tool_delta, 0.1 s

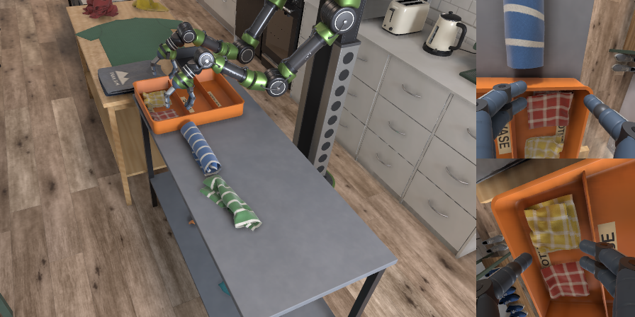R -314 934 1678, -23 97 -7, 94 24 25, 59, tips 0 -38 145, 12 38 147, -12 38 146. L -210 931 1411, -22 97 -10, -88 -24 -41, 71, tips 0 45 146, 12 -44 147, -12 -44 147. Base. Camera 1083, 4 65 76, 100 -5 0

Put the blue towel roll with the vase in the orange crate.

R492501498500501500501t500500500i500501500m500501500 L509499500500499500501t500500500i500500500m500500500 B499539500
